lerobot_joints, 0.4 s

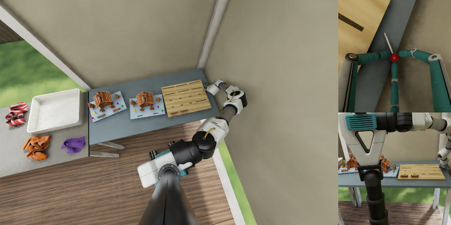R joints 68 68 -117 55 -114 16 -58, 539 -738 -2, 47 -39 -79, -26 -92 31, 20, tips 0 -15 199, 14 8 199, -15 9 200. Torso joints 525. Base. Camera 25 -35 1186, 33 -14 -93, -40 -92 0
{"j1.pos": 67.7, "j2.pos": 67.9, "j3.pos": -116.6, "j4.pos": 54.5, "j5.pos": -113.6, "j6.pos": 15.8, "j7.pos": -57.8, "grip.pos": 12, "thumb_x.pos": 0.0, "thumb_y.pos": -15.4, "thumb_z.pos": 198.9, "index_x.pos": 14.4, "index_y.pos": 8.4, "index_z.pos": 199.3, "middle_x.pos": -15.1, "middle_y.pos": 8.8, "middle_z.pos": 199.6, "t1.pos": 525.2, "forward.pos": 0.0, "left.pos": 0.0, "turn_left.pos": 0.0}

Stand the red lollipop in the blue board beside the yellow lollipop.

{"j1.pos": 67.3, "j2.pos": 67.4, "j3.pos": -116.7, "j4.pos": 53.7, "j5.pos": -112.8, "j6.pos": 15.5, "j7.pos": -58.2, "grip.pos": 1, "thumb_x.pos": 0.0, "thumb_y.pos": -10.3, "thumb_z.pos": 198.2, "index_x.pos": 6.0, "index_y.pos": 3.9, "index_z.pos": 197.6, "middle_x.pos": -6.5, "middle_y.pos": 3.9, "middle_z.pos": 197.0, "t1.pos": 525.1, "forward.pos": -0.1, "left.pos": 0.0, "turn_left.pos": 0.0}
